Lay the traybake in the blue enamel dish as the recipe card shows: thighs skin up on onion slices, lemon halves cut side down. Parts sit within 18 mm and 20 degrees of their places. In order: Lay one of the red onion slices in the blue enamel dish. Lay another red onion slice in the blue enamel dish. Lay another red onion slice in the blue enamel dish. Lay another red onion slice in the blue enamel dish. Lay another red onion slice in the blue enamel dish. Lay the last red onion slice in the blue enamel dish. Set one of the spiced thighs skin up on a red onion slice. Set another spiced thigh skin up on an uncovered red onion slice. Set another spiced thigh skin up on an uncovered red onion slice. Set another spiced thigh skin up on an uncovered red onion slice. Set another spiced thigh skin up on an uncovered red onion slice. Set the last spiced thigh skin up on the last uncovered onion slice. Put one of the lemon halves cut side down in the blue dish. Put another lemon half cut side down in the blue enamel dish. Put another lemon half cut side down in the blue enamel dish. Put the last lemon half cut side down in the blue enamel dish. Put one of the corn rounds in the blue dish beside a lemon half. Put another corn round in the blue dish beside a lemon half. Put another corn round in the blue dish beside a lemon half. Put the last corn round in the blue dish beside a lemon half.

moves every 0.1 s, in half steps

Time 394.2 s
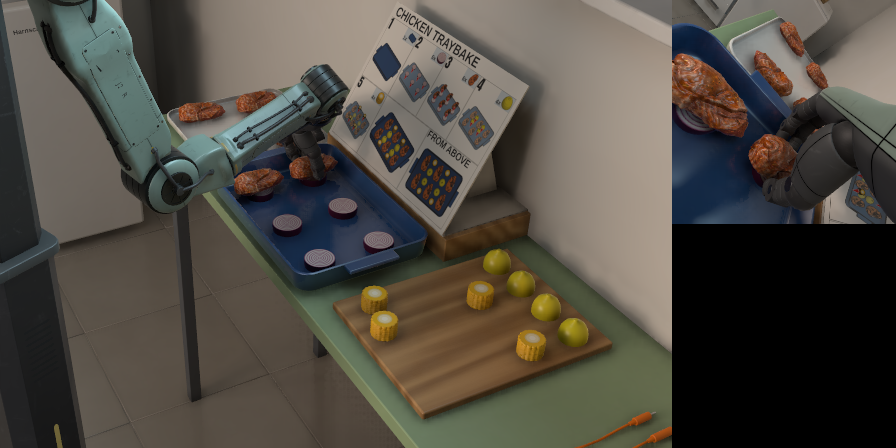C534 R488753670523597512451500587050t520521648i531591650m508589650r487552568e429709584

R500502500t500506499i500497500m500497499
R500504500t501500500i500499500m500499500
Rt500499500i500501500m500501500
hold
Rt499500500i500501500m500502500
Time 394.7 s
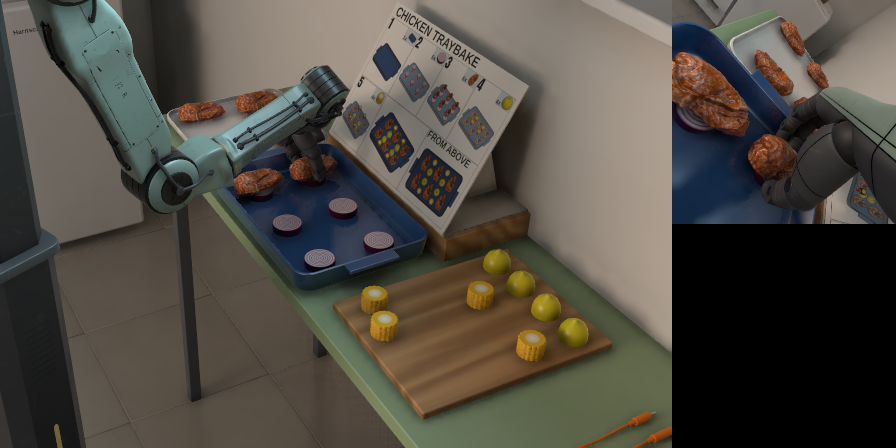C534 R488754670523597513451500587053t520519649i531592650m508590650r487552568e429709584

R498496501t500499500i500502500m500502500
R498478501t500497500i500504500m500505500
R499460506500502500500i500503500m500505500
R495452528502506499500m500504500r500498504
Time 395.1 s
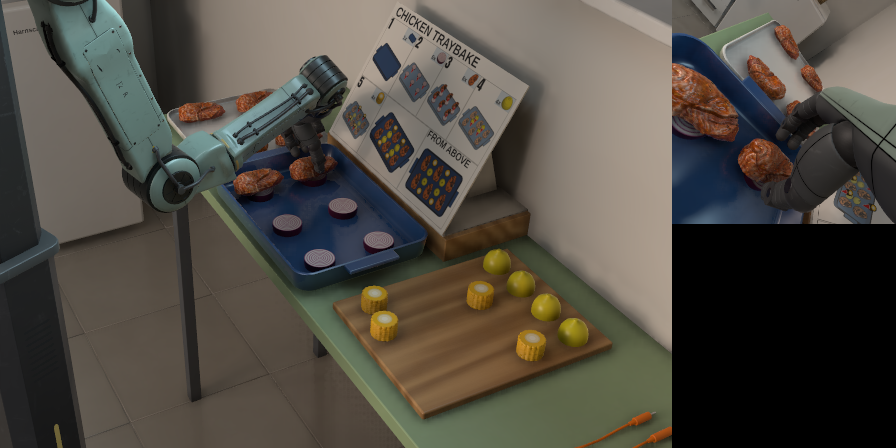C534 R487748671523596513452500588059t520517649i531595650m508595650r487552568e430709584

R486454556500512497500r500497508
R482468578499516496500r500497508
R479484590501518494500i499500500r500499506
R479496593503518495500r500499504
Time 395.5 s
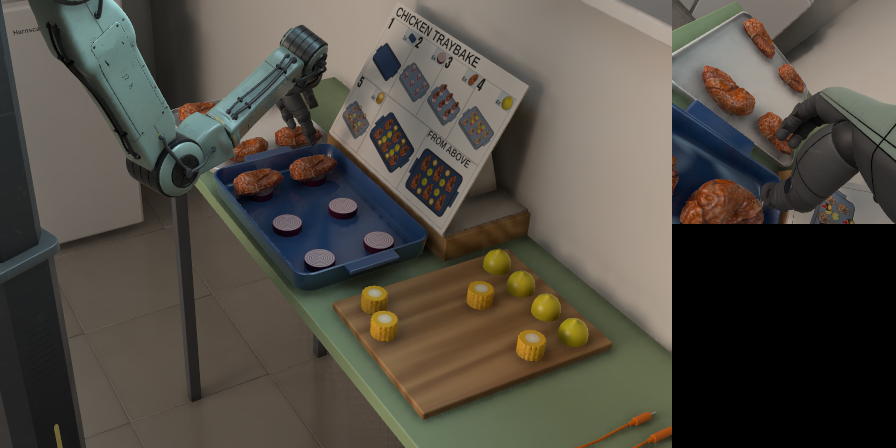C534 R483742689528596509463502593060t520516649i531595650m508596650r487549577e430707592

R479502593505518493500r500500503
R480510585505516493500
R482516572503514495500r500500501
R488522551505510496500
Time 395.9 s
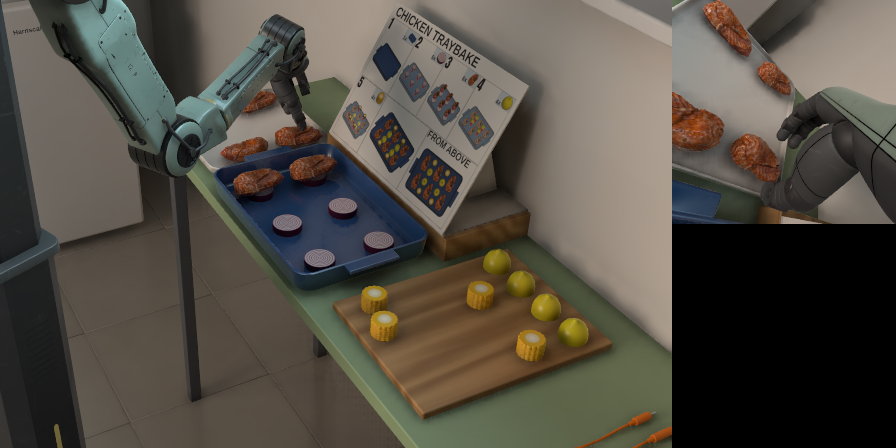C534 R480744706532594507475501597060t520516649i530595650m508596650r487549579e429704601

R493522532503506497500
R497514513503504497500
hold
R500502497
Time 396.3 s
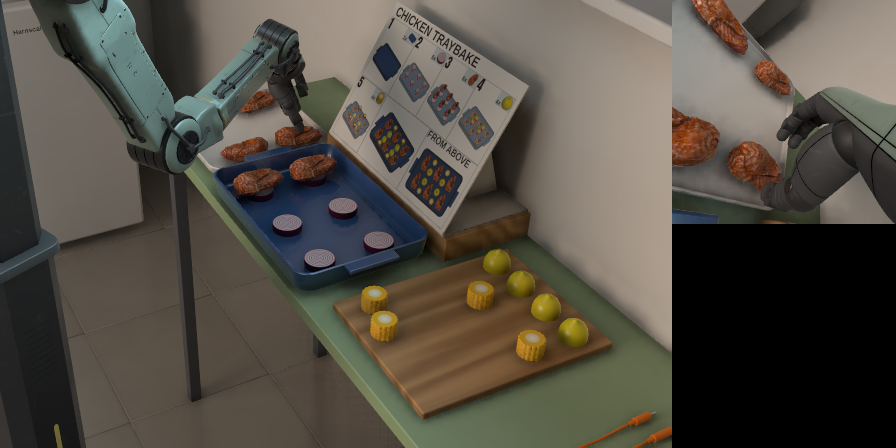C534 R479747709533594508477500597060t520516649i530595650m508596650r487548579e428703603

hold
R500506500t500499500i500502500m500502500
R498524501t500498500i500503500
R498544501
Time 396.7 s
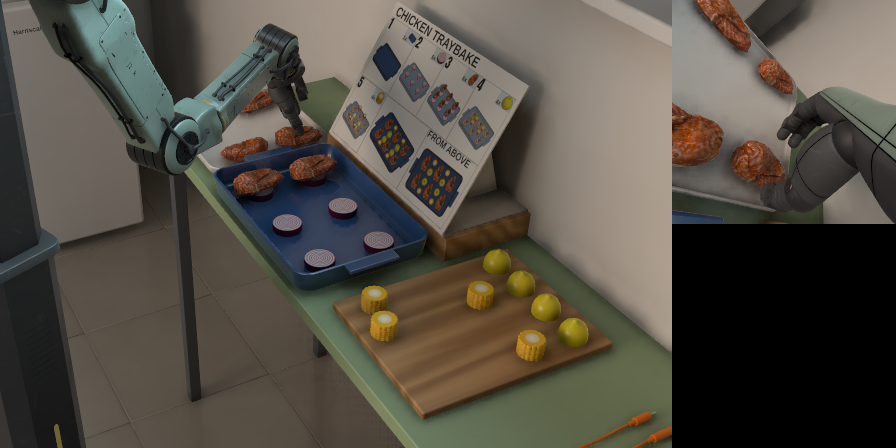C534 R479751709533594508477500597063t520515649i530598650m508598650r487548579e428703602

R498548501
R498538501
R500522500
hold
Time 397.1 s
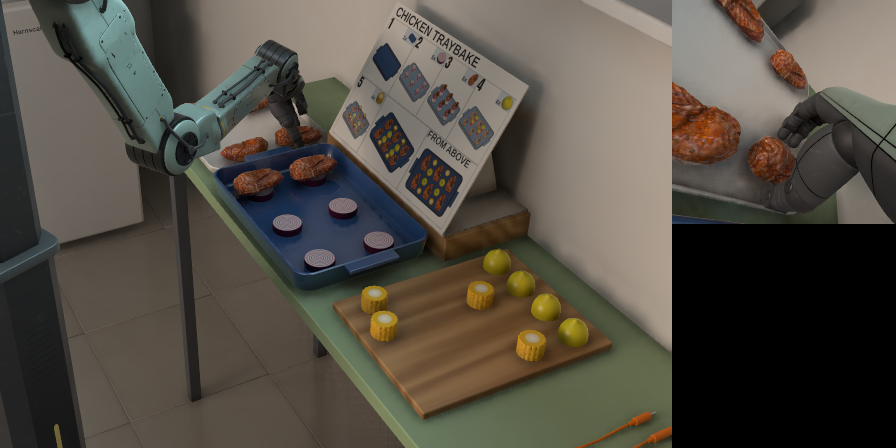C534 R479758710534594508477500597065t519514648i530598650m508598650r487548579e428704602

hold
hold
Rt500504500i500496500m500496500
Rt500508500i500493500m500493500
Rt500511500i500490500m500490500
